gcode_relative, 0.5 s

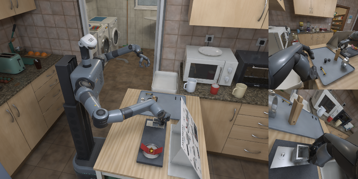R 635 -203 58, -1 1 -100, 59 81 0, 25, tips 17 26 124, 25 66 125, 6 68 124, -13 40 66. L 463 324 222, -1 -66 -75, -98 17 -13, 12, tips 17 -26 108, 26 -66 109, 6 -44 74, -13 -40 66. Base. Camera 551 -1179 1005, -10 82 -56, 99 12 0

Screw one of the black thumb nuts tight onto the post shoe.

T1 G91 G1 X-0.2 Y-0.3 Z-0.4 A-0.6 B0.2 C17.0 S30.8
T1 M100 (thumb) 0.0 -1.4 0.3
T1 M100 (index) 0.3 3.8 -0.1
T1 M100 (middle) 0.0 1.4 0.1
T2 G91 G1 X0.0 Y0.0 Z0.0 A0.0 B0.0 C0.0 S12.3
